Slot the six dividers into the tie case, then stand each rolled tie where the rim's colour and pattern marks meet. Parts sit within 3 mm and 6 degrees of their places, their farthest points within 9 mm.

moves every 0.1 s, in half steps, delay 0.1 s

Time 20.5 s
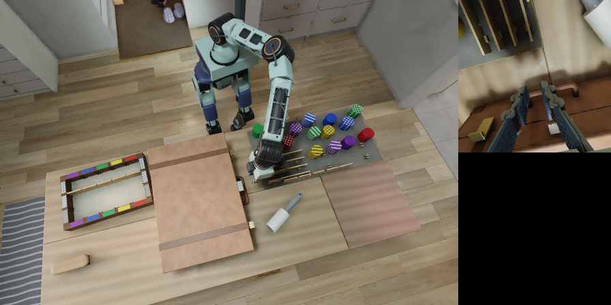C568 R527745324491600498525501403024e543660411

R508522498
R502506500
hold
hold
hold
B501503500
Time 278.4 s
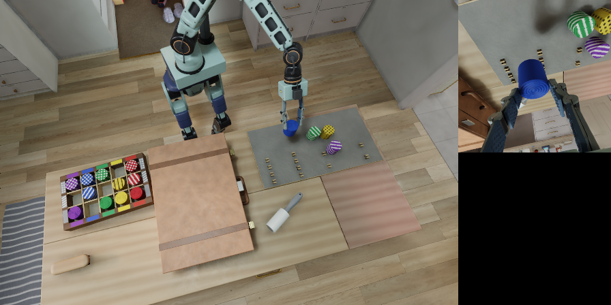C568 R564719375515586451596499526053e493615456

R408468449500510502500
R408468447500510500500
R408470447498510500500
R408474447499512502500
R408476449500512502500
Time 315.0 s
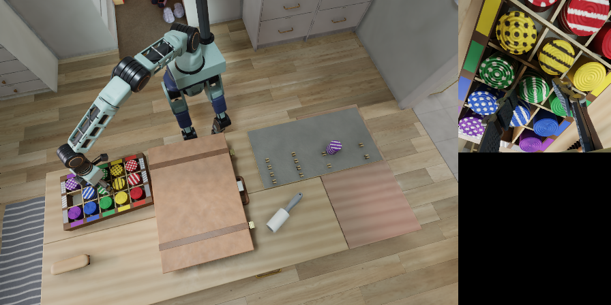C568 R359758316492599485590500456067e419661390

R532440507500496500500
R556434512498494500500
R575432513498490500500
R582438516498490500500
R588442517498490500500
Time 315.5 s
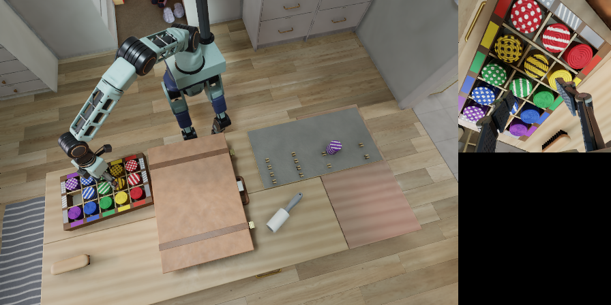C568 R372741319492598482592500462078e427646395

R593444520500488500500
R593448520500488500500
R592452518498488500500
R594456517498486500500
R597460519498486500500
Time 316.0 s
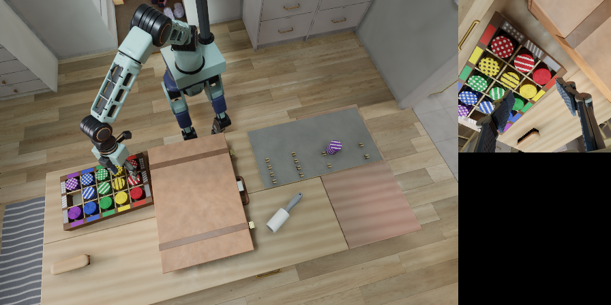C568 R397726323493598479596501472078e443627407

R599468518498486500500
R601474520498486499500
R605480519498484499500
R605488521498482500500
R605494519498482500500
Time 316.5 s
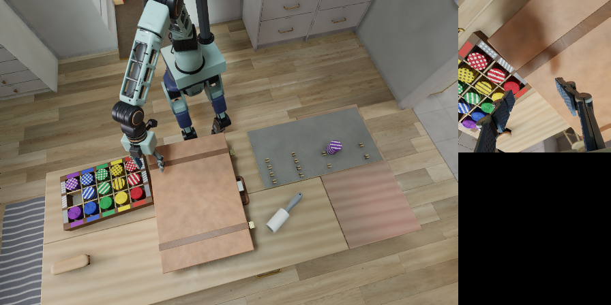C568 R426719328496597475599501487078e454617421

R605498519498482499500
R605502519496480499500
R605506519496480499500
R607506520496478499500e525490527
R605506521496478499500
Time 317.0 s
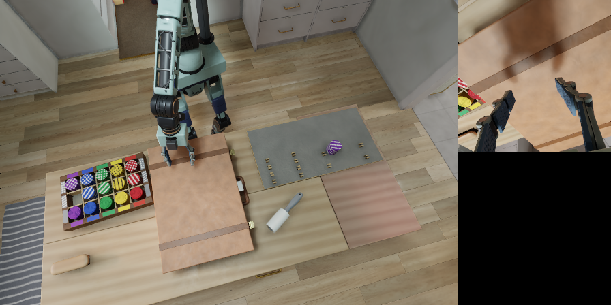C568 R455719333501596471600501505078e461612431

R605504521495478497500
R605504521495478497500
R603504521495478497500
R607504520495476497500
R603506521496478499500
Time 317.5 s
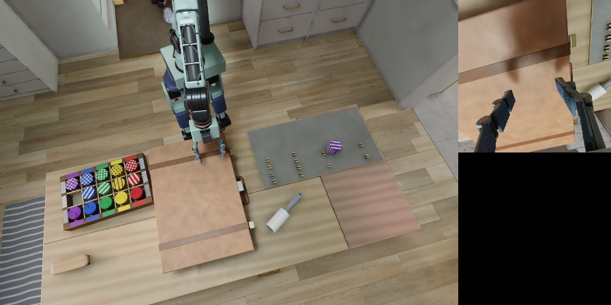C568 R484720338509594467597500526078e466610436

R606508523496478499500
R606508525495476497500
R604508523495476495500
R602510522495478495500
R604514523495478497500
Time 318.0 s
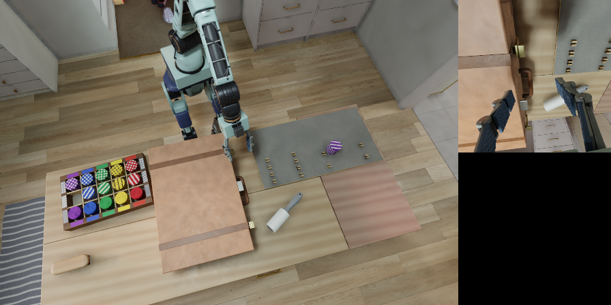C568 R514722344518592465589500547078e472611437

R604518523495478497500
R602520524497480497500
R600522524497480495500
R602524524497480495500
R602526524497482497500
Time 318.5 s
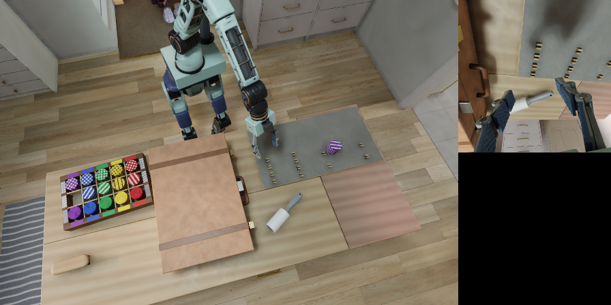C568 R542728350527590467578500563078e481615434

R602526524497482497500
R602526526497482495500
R600524526497484495500
R602522524497486497500
R602522524497486497500
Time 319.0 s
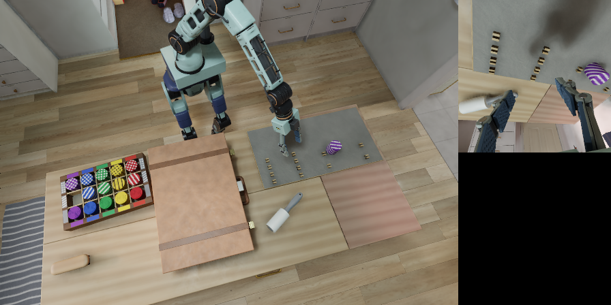C568 R571735357535589469566500575078e494623430

R602522526497486497500
R602520524497486497500
R602518524497488497500
R602518524499490496500
R604520523499490496500e557562505
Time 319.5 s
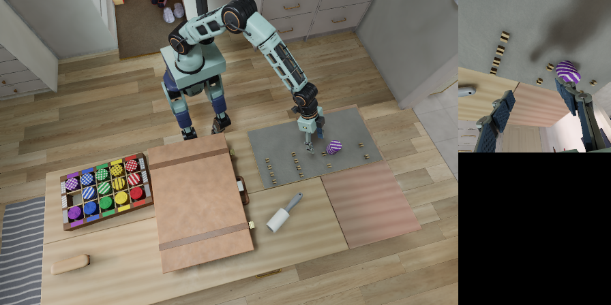C568 R600741363540587472557500582078e508635429

R600522522497488497500
R598524523497488497500
R584526517499492496500
R556530512499494496500
R530526507
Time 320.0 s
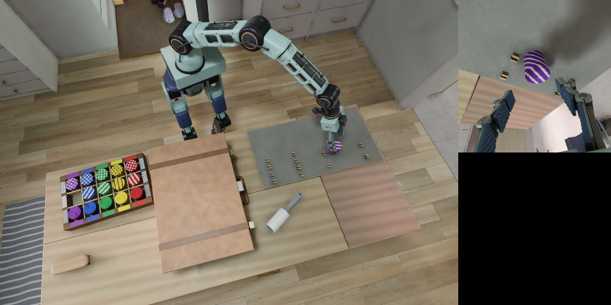C568 R625747369544586475549500587078e523655429

R511512502
hold
hold
hold
R500514500
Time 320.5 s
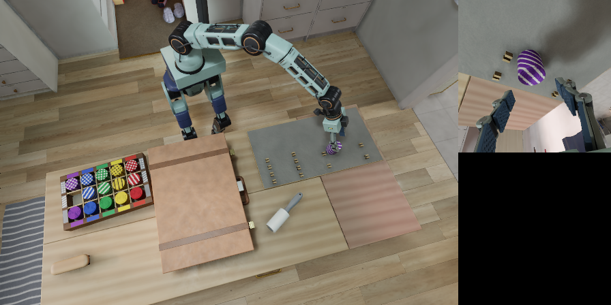C568 R627750369545586475548500588078e525659429

R500526500
R500532498
R500528498
R498524500
R500518500
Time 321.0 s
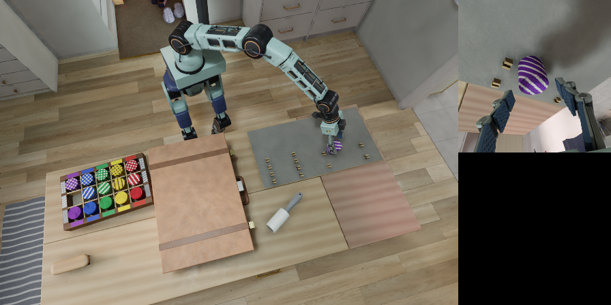C568 R627756369545586475548500588078e526662428

R500508500
hold
hold
R500500500500498500471
hold
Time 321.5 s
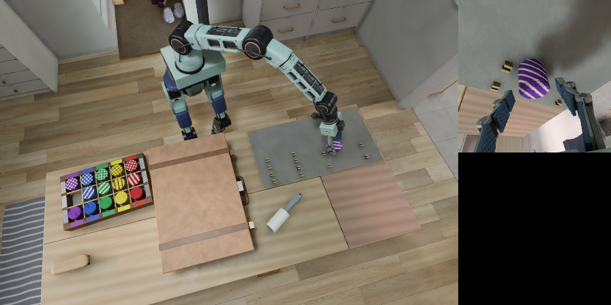C568 R627758369545586476548500588078e526663428

hold
hold
hold
hold
R500496500
R500478500500500500494
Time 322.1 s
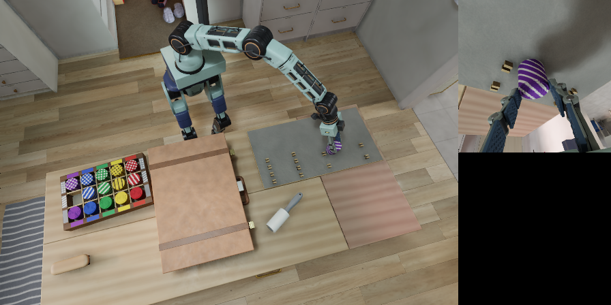C568 R627758369545586476547500588054e526663427

R500456500
R500434500
R496422499
R474430494500504500500
R448448487500506500500
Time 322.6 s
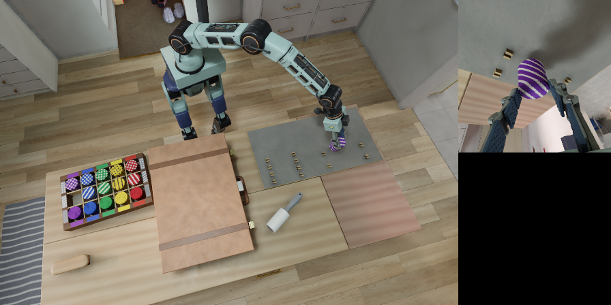C568 R627745369545586476547500588053e524656429

R423462479500508500500
R404468475500508500500
R395472473500510502500
R395474473500510502500
R397478471500510502500
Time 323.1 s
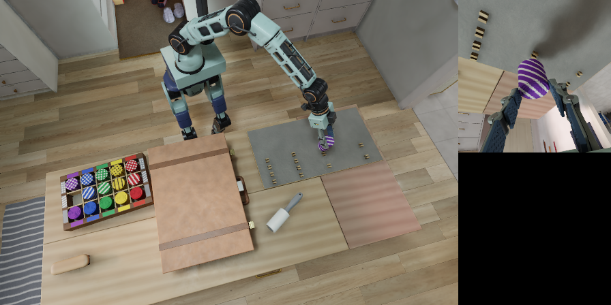C568 R605734364544585472554500584053e510636430

R397478473500512502500
R397476471500512502500
R395476471500512502500
R399476470502512501500
R398474468502514501500
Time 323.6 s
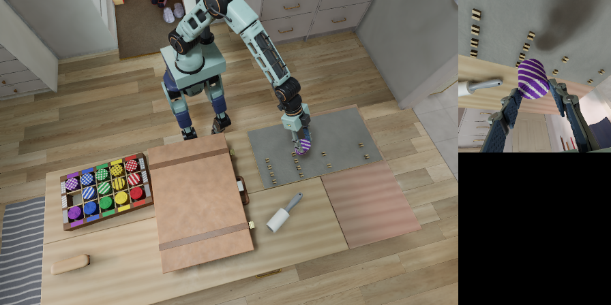C568 R576727356541585467563500578053e493623431

R399472470500514502500
R396472469500514500500
R398472468500516500500
R398472466500518502500
R400472468500516502500
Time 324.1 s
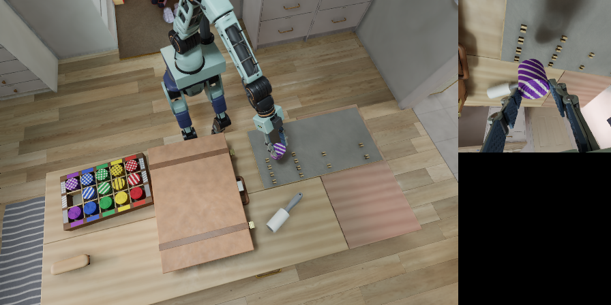C568 R547720348536585462573500569053e478614435

R401472470500516500500
R396474469500520500500
R394474469500520502500
R399478470500518502500
R395480473500520502500
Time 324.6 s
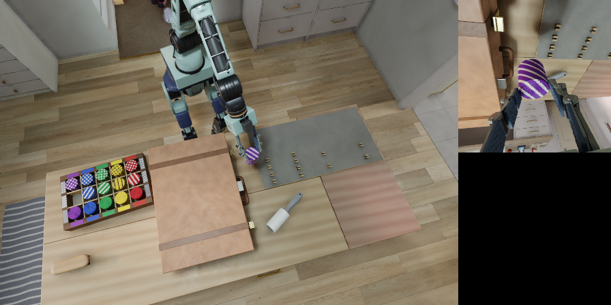C568 R519712340529585457583500555053e467609440

R393482473500522500500
R395484473500522500500
R393488473500520502500
R394490475500520502500
R394492477500522500500
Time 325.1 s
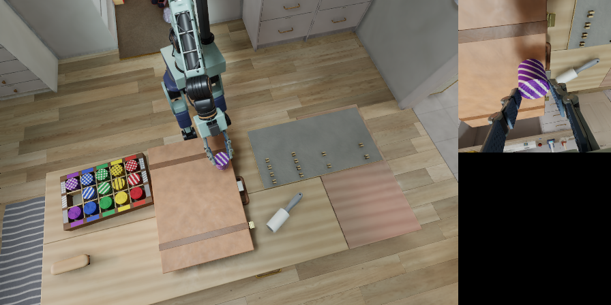C568 R489707333520586453592500538053e460607443

R392494476498522500500
R392496476498522500500
R390498478500522502500
R391500480500522502500
R393502480500520500500e494506481
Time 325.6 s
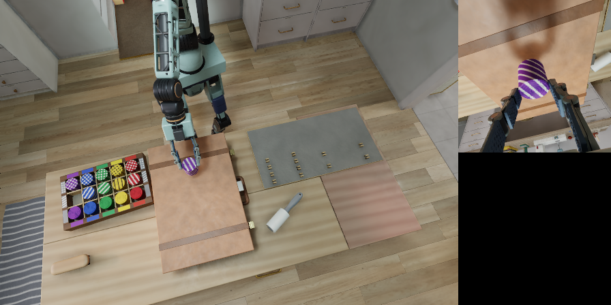C568 R459706327510586449598500519053e455607441

R391506480500520500500
R393508482500520502500
R391512482499520502500
R391514482498518500500
R392518484500518500500
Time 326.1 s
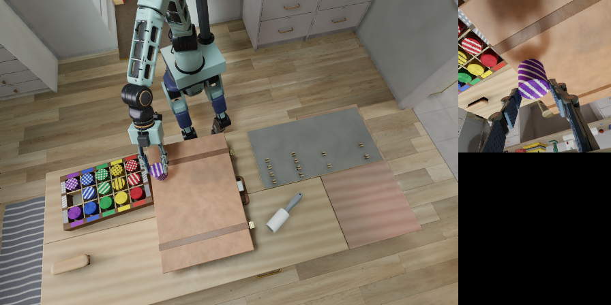C568 R429708322500586449600500500053e452610434

R394522484500518500500
R396524483499518502500
R394526484499516502500
R394528486500516500500
R396530485500516500500
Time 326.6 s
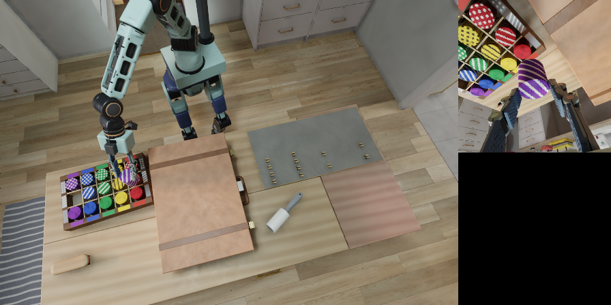C568 R399714318491586449599500484053e444616423

R396530483499514502500
R397530483499512502500
R396532483498512500500
R395532481498512500500
R395534481499512502500
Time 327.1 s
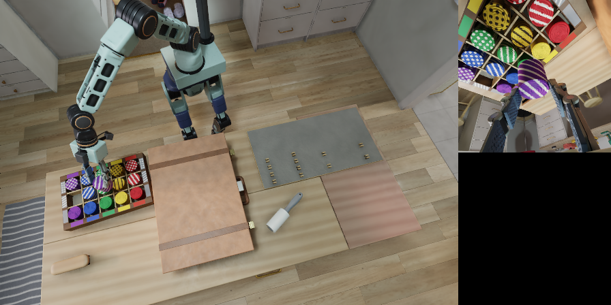C568 R370723314485586451596500471053e431627411

R397534481499512502500
R397536481498512500500
R397536481498510500500
R401540482498510500500
R412540481499508502500
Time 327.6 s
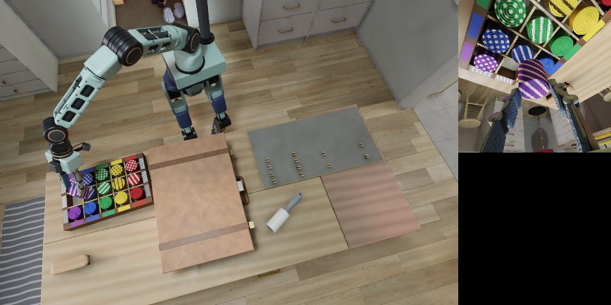C568 R342732309480586453592500461053e414645401

R437540486499506502500
R463534492499504502500
R485518497
R496506499500502500500
hold
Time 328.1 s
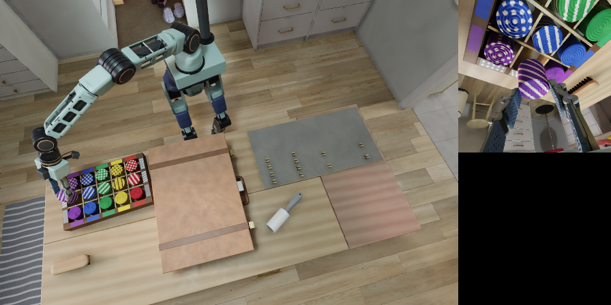C568 R327742306477585453590501457053e404660398

hold
R502506501
R500514502
R500528500
R500538500
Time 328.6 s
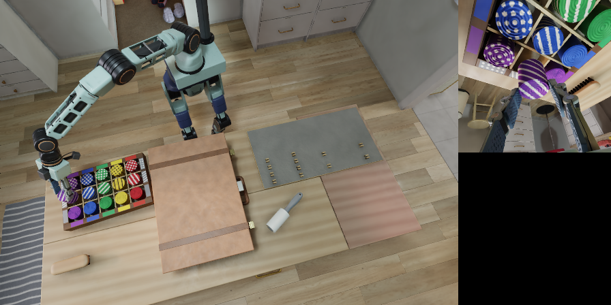C568 R327743306477586454590500456053e404661398

R500546500
R500548500e500524490
R500540500
R502532500
R500522500
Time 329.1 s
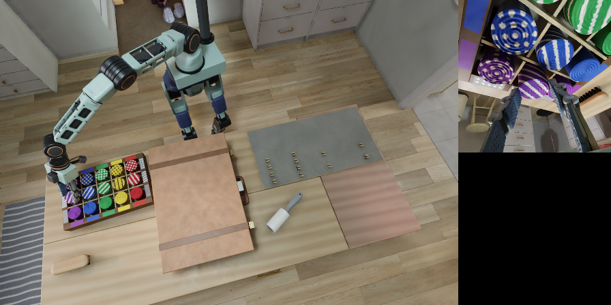C568 R327755306477586454590500456053e403667396

R500516500
R500506500
hold
hold
R500504500500500500513
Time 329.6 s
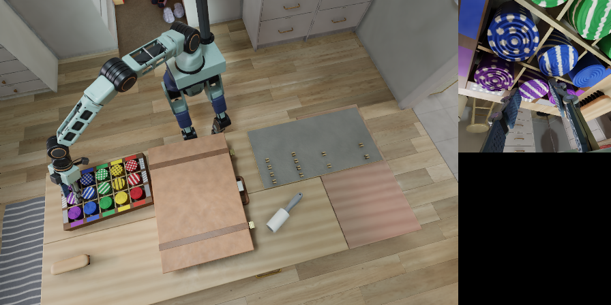C568 R327758306477585453590500456053e403668395

hold
hold
hold
R500490500
R500474500
